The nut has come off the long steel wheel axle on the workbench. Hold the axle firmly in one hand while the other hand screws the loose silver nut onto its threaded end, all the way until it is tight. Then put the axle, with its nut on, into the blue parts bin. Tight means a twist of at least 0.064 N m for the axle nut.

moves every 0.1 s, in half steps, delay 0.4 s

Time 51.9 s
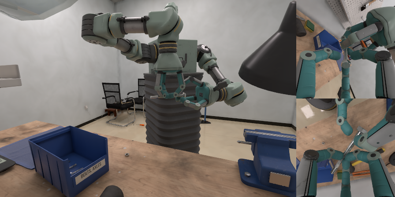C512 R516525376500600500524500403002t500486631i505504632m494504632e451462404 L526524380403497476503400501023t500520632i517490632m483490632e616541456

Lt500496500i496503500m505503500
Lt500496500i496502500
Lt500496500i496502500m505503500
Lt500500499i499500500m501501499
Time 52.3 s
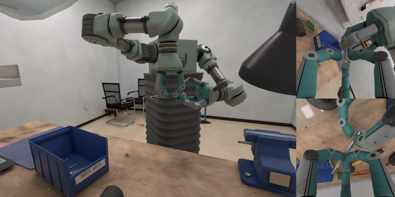C512 R516525376500600500524500403002t500486631i505504632m494504632e451462404 L526524380403497476503400501015t500516633i513492633m487492633e616541456

Lt500499498i497501497m504502497
hold
L504496505
L510496506m503501498
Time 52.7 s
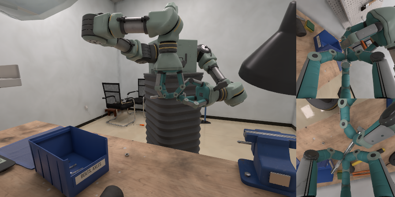C512 R516525376500600500524500403002t500486631i505504632m494504632e451462404 L526524380403497476503400501006t500512633i510495634m491495634e616541456

L514496507
L516498506
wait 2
L509496505
hold
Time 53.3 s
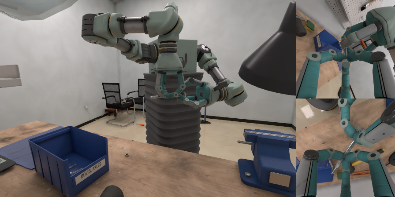C512 R516525376500600500524500403002t500486631i505504632m495504632e451462404 L527524381403497476503400501006t500512632i510494632m491495633e617541456

hold
Lt500497498i496503497m505503496
Lt500491494i489507491m511507490
L506496504t500486489i482511483m518511482
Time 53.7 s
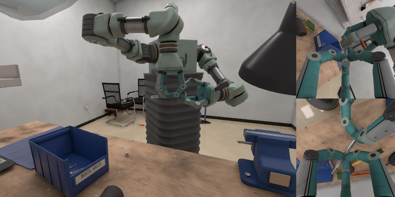C512 R516525377500600500524500403002t500486631i505504632m495504632e451462404 L527524381403497476503400501006t500512633i510494632m491495633e617541456

L504496503t500483487i479513480m521513479
Lt500484487i480512480
hold
hold
R502496504
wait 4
R502496504
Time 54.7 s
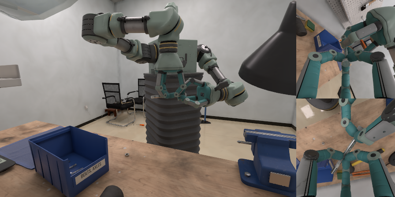C512 R516525377500600500524500403002t500486631i505504632m495504632e451462404 L527524381403497476503400501004t500511632i509495632m492495632e617541456

hold
Ri481487478m519488479
Rm518488479
Ri482487478
Rt500512492i488491485m512491485
Rt500502498i502498495m498498495 L502498504
Rt500495501i514505500m486505500
Rt500493502i516505502m484505502
Rt500493502i514505502m486505503
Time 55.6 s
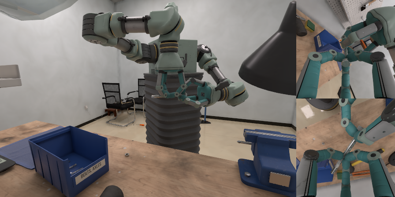C512 R517525377500600500524500403002t500486631i505504632m495504632e452462404 L527524381403497476503400501004t500511632i509495632m492495632e617541456

Rt500497501i506503501m494503502
Ri501501500m499501500
R499496503t500501500i498500500m502500500
R490484503
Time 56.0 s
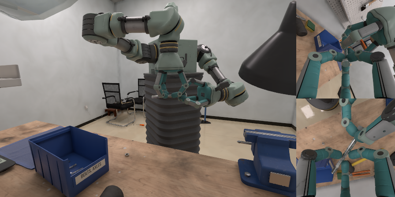C512 R516525377500600500524500403025t500480632i519509632m481509632e452462404 L527525381403497476503400501004t500511632i509495632m492495632e617541456

R477470502t500499500i500501500m501501500
R452460510500504500500i500501500
R424462521500508500500
R397474534500518500500
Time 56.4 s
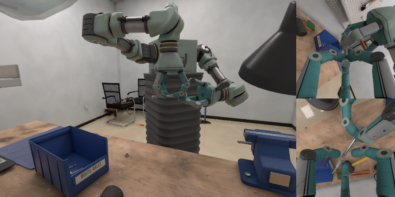C512 R516525377500600500524500403027t500480633i520510632m480510633e451462404 L527525381403497476503400501004t500511632i509495632m492495632e617541456

R380488542500528500500i499500500m501500500
R376512546501534502500
R384536544501536502500
R407570538501538502500
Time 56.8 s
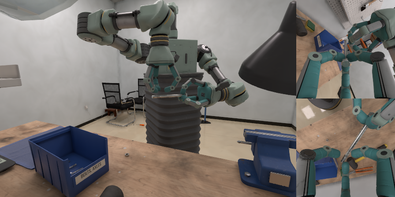C512 R507519378500600500521500402028t500479633i519511632m481511633e445459408 L528525381403497476503400501004t500511632i509495632m492495632e617541456

R432598528500538500500
R455620522500538500500
R468628516500536500500
R476632514500536500500
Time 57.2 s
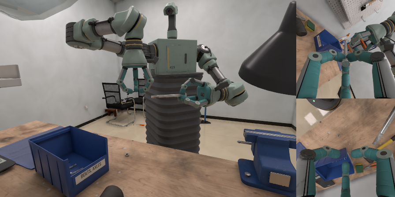C512 R484524386500600500499500400027t500479633i519511632m482511633e424466423 L527524381403497476503400501004t500511632i509495632m492495632e617541456

R477632513500536500500
R483634510500536500500
R486632509500534500500
R495614507498524501500
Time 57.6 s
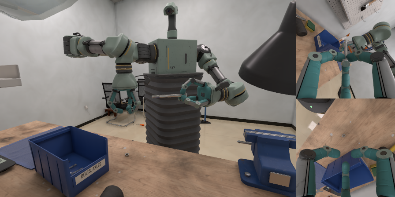C512 R477546388500600501476501403027t500479633i519511632m482511633e420475428 L527525381403497476503400501004t500511632i509495632m492495632e617541456

R498588505e516524481
R500550504
R502522504
R502502504
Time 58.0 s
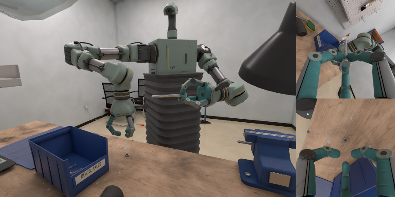C512 R474570389500600501457501410027t500479633i519511632m482511633e421483426 L527525381403497476503400501004t500511632i509495632m492495632e617541456

hold
hold
hold
R501496502
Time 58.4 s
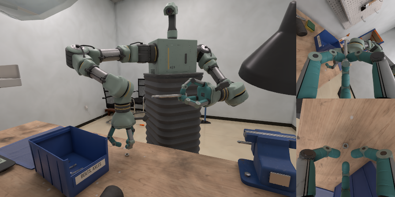C512 R474577390500600500456500410027t500479633i519511632m482511633e422485425 L527525381403497476503400501004t500511632i509495632m492495632e617541456

R500496500
hold
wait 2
R506520504
R512540506
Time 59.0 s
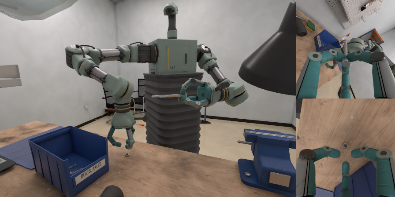C512 R474577389500600500456500410027t500479633i519511632m482511633e422485425 L527525381403497476503400501004t500511632i509495632m492495632e617541456

R512550506
R509544505
R504532503499500498500
R504522503
R502510504
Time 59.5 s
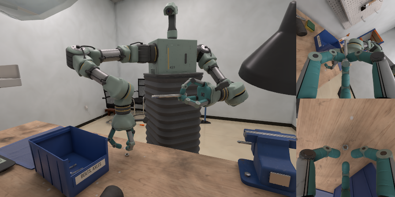C512 R475581390500600500456500410027t500479633i519511632m482511633e424487423 L527524381403497476503400501004t500511632i509495632m492495632e617541456

hold
L502496504
hold
hold
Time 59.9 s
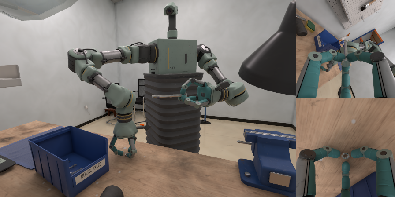C512 R475587390500600500456500410027t500479633i519511632m482511633e425489422 L527525381403497476503400501004t500511632i509495632m492495632e617541456

Rt500505500i496498500m504497500
hold
Ri496498500m504497500
Rt500504500i496497500m504498500
Rt500504500i496497500m504498500
Rt500504500i496497500m504498500
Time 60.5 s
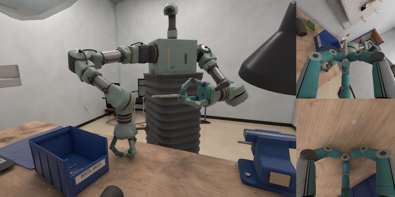C512 R475587390501600500456500410023t500481633i517510633m483510633e426490422 L527524381403497476503400501004t500511632i509495632m492495632e617541456

Rt500500499i499500499m501499499
R501498502t500502497i495498496m505497496
R501500502t500505495i492495493m509495493 Lt500484487i480513481m520513480
Rt500505497i493496495m507496495
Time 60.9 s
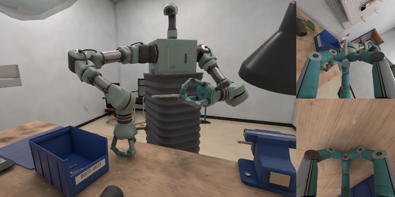C512 R475587390501600500456500410013t500486633i513507633m487507633e426489422 L527524381403497476503400501004t500511632i509495632m492495632e617541456

Rt500504498i495497497m506497496
Ri494496496
Rt500505498i493496496m507496496
Rt500505497i493495495m508496495
hold
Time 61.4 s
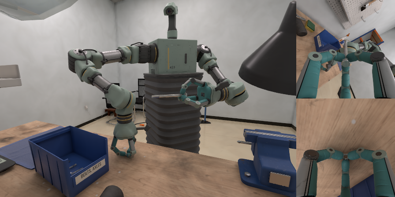C512 R475587390501600500456500410012t500486632i512507632m488507632e426489422 L527524381403497476503400501004t500511632i509495632m492495632e617541456

Rt500506496i491494494m509495493
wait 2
R502490504
R502476504
R501440502501504493500
R499404503505510482500
R499376503510518466500
R497366504517526452500
R496362502523530442500
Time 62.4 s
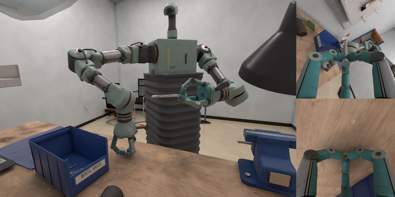C512 R475584390501600500456501410012t500486632i512507632m488507632e424488423 L527525381403497476503400501004t500511632i509495632m492495632e617541456

R496362500526532439500
R497362499530530437500
R502364495532530438500
R514370478535528439500
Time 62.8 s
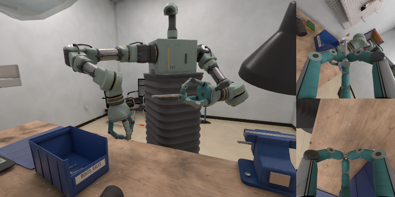C512 R475565390521597506448516416012t500486632i512507632m488507632e417483431 L527524381403497476503400501004t500511632i509495632m492495632e617541456

R528382458536526441500
R548406433539522442500
R563432419541520443500e556510409
R577456425538516449500e563518405
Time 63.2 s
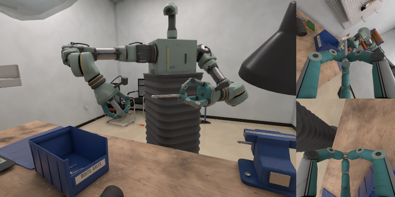C512 R476542389557581515446550433012t500486632i512507632m488507632e411480442 L527524381403497476503400501004t500511632i509495632m492495632e617541456

R582474445531512459500e557518424
R573486476520508473500
R556492497509504487500
R533494509
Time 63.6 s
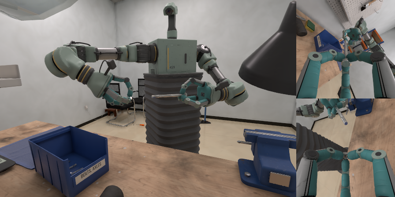C512 R486524376585548522464583457012t500486632i512507632m488507632e418481430 L527524381403497476503400501004t500511632i509495632m492495632e617540456

hold
hold
R502498504t500507496i491493493m509494493 Lt500484486m519514481
hold
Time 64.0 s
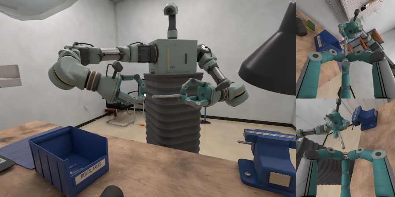C512 R496523372590536523473590466012t500486632i512507632m488507632e422483425 L527525381403497476503400501004t500511632i509495632m492495632e617541456

hold
R505496506
R511496508
R515496508
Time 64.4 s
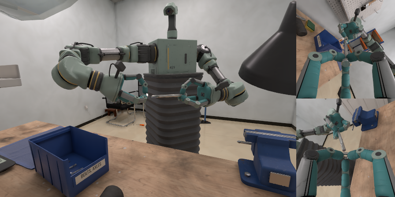C512 R497523373591536523473590466012t500486632i512507632m488506632e422483425 L527524381403497476503400501004t500511632i509495632m492495632e617541456

R515498508
R515498508
R514498507
R512498507
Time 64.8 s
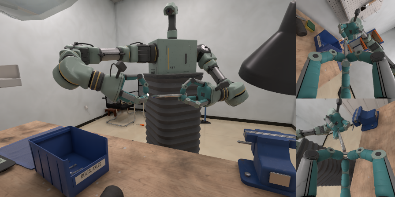C512 R498523373591536523473590466012t500486632i512506632m488506632e422483425 L527524381403497476503400501004t500511632i509495632m492495632e617541456

R509498505
R504500505
R504500503501500497500
R502502504502500490500
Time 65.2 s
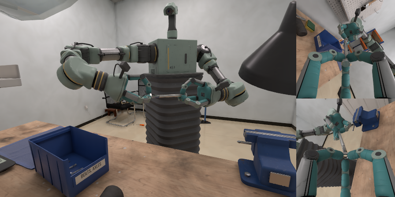C512 R501523374591536523473590466012t500486632i512506632m488506632e422483425 L527524381403497476503400501004t500511632i509495632m492495632e617541456

R502504504506500475500
R503504505509500463500
R504502505512500455500
R504500505511500457500
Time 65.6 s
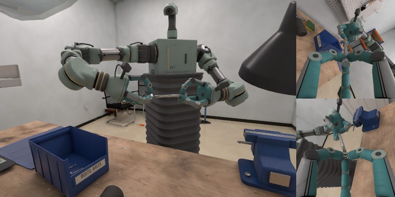C512 R501523374591534523474591466012t500486632i512506632m488506632e423484425 L527524381403497476503400501004t500511632i509495632m492495632e617541456

R504498505506502471500
R507496505
R507496505
R510494506500500500500
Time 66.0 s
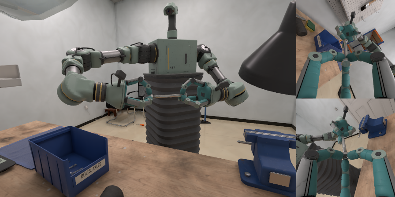C512 R501524374596511524497596472012t500486632i512506632m488506632e425490423 L527525381403497476503400501004t500511632i509495632m492495632e617541456

hold
hold
hold
R502498504543500511500i490492492m510494493
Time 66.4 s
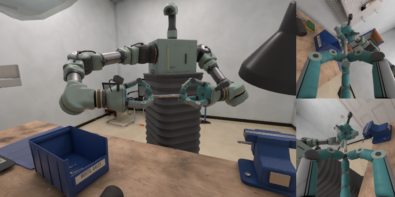C512 R502523375597504524502596473012t500486632i512506632m488506632e425492423 L527524381403497476503400501004t500511632i509495632m492495632e617541456

R502496504586502521500t500508495i490492491e510490489
R504496505616504529500m511493492
R504496505624506532500
R504496505626506531500e511484486
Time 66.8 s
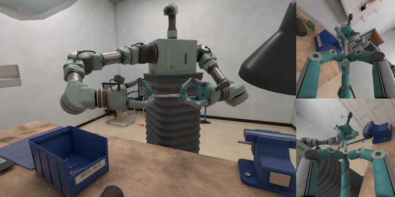C512 R503523375597504524502597474012t500486632i512506632m488506632e425492423 L528524381403497476503400501004t500511632i509495632m492495632e617541456

R503496505628506532500
R502496504628506532500
R504498503626506533500
R504498503626506533500e513482485
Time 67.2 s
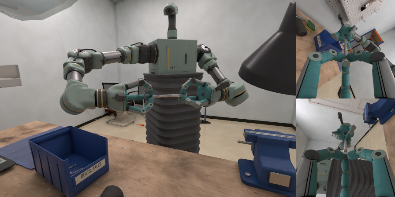C512 R503523375597504524484587547012t500486632i512506632m488506632e426489421 L528524381403497476503400501004t500511632i509495632m492495632e617541456

R504496505626506531500
R504496505627506530500
R504496505627506530500
R503496505628504532500
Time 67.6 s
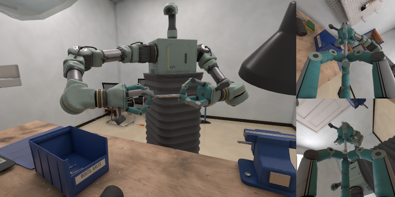C512 R503523374597504524476526593012t500486632i512506632m488506632e427486420 L527525381403497476503400501004t500511632i509495632m492495632e617541457

R503496505626504533500e506500495
R502496504626506533500
R504498503626506533500e506504495
R504498503627506530500e505506497
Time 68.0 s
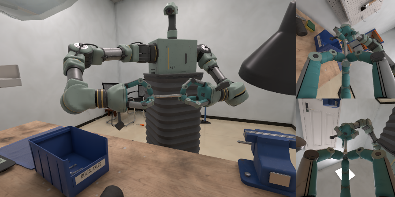C512 R503523375597504524481450585012t500486632i512506632m488506632e428483419 L528525381403497476503400501004t500511632i509495632m492495632e617541457

R504496505627506530500
R503498505628506532500e507504492
R504496505628506532500
R504496505628506532500e507502492
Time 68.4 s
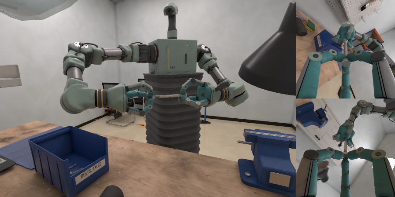C512 R503523374597504524498404526012t500485632i512506632m488506632e428483419 L527524381403497476503400501004t500511632i509495632m492495632e617541456

R504498505627506530500e506504495
R503498505626504531500
R503496505626504531500e506506495
R504496503626506531500
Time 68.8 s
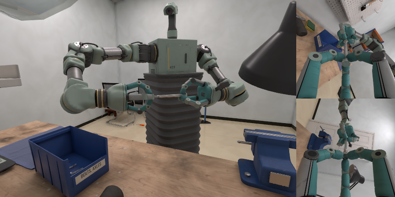C512 R503523375597504524516414452012t500485632i512506632m488506632e428483418 L528524381403497476503400501004t500511632i509495632m492495632e617540457

R504496503628506532500e506504495
R504496505628506532500e505508496
R504496505620506529500
R503498505586504521500
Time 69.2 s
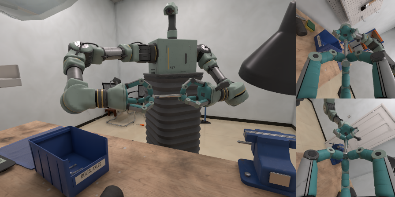C512 R503523375597504524524464410012t500485632i512506632m488506632e428483418 L528524381403497476503400501004t500511632i509495632m492495632e617541456

hold
hold
hold
hold
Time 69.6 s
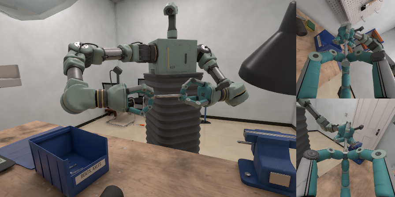C512 R503524375597504524520544412012t500485632i512506632m488506632e428483418 L528525381403497476503400501004t500511632i509495632m492495632e617541456

Rt500507496i492494494m508495494
Rt500502498i497498498m503498498
Rt500499500i501500500m499500500
Rt500498500i502501500m498501500
Rt500496500i503502500m497502500
Rt500496500i503502500m496502500
Ri503502500
hold
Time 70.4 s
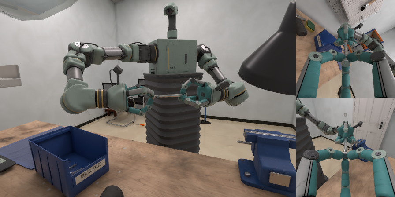C512 R503524375597504524519549415012t500485632i512506632m488506632e428483418 L527524381403497476503400501004t500511632i509495632m492495632e617541456

R502496504493500499500m499501500
R502496504457498489500i500501501
R502496504414496479500t500500501i500501501m499501501
R502496504384496471500
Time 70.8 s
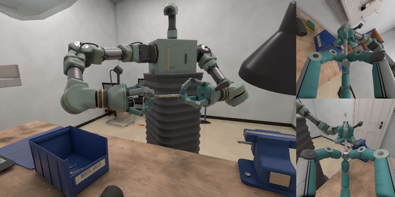C512 R503524375597504524519549415020t500481632i516508632m484508632e428483418 L527524381403497476503400501004t500511632i509495632m492495632e617541456

R502496504373496470500
R502496504370494469500
R502496504370494469500
R502496504369494467500
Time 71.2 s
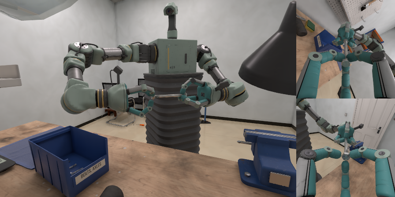C512 R503523375597504524522529407022t500481632i516509632m484509632e428484419 L527524381403497476503400501004t500511632i509495632m492495632e617541456

R502498504369494467500e503518501
R502498504370494469500
R502496504370494469500
R502496504370494469500 Lt500483485i481514481
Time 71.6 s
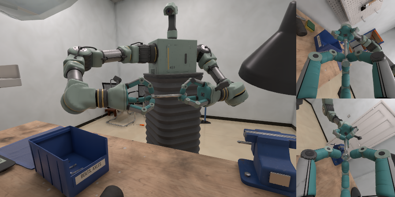C512 R503523375597504524522444420022t500481633i516509633m483509633e426488421 L527524381403497476503400501004t500511632i509495632m492495632e617541456

R502496504369494467500
R502496504369494467500e505514497
R502496504369494467500
R502496504369494467500
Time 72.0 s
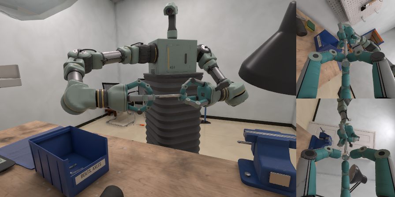C512 R503524375597504524508402484022t500481633i516509633m483509633e426491422 L527524381403497476503400501004t500511632i509495632m492495632e617541456

R502498504370496469500
R502496504369496467500
R503496505369496467500
R503496505369494467500
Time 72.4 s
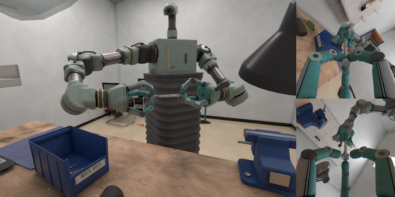C512 R503523375597504524489419558022t500481633i516509633m483509633e426493423 L527524381403497476503400501004t500511632i509495632m492495632e617541456

R502498504370494469500e505514497
R502496504370494469500
R502496504370494469500
R502496504369494467500
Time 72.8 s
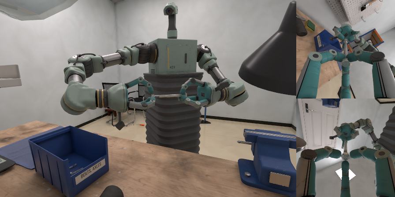C512 R503523375597504524478477595022t500481633i516509633m483509633e425496424 L527525381403497476503400501004t500511632i509495632m492495632e617541456

R502496504369494467500
R502496504369494467500
R504496503377496470500e506514499
R504496505412496478500
